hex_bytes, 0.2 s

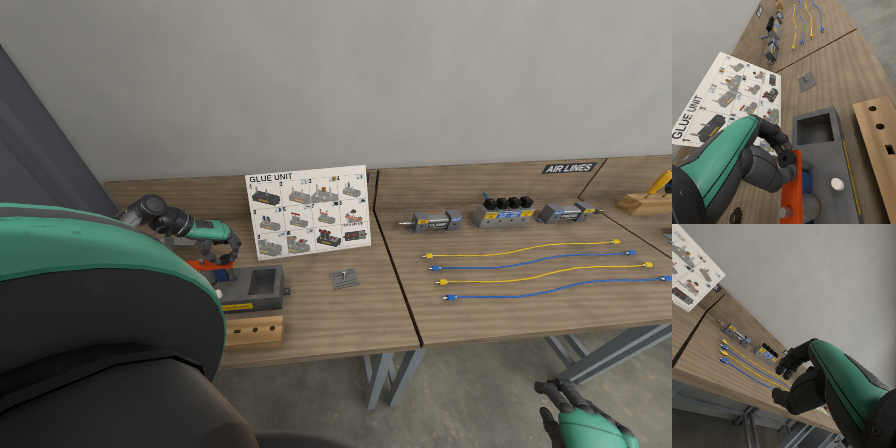R 344 482 119, 31 71 64, 12 -69 71, 19, tips 15 30 124, 24 64 125, 6 64 125, -10 40 66, -22 39 59. L -307 504 458, -1 100 0, -86 -1 -52, 21, tips 16 -28 124, 24 -63 125, 5 -64 124, -10 -42 56, -22 -41 51. Base. Head 34 40. Camera 667, 0 64 77, 100 0 0

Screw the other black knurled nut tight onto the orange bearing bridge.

800800800800800800CB48008008008008008008008008008008008008008008007FE8047FB809805CB8EAE7EF8B583680D7B68147FF7B1822800800800800800800800800800800800
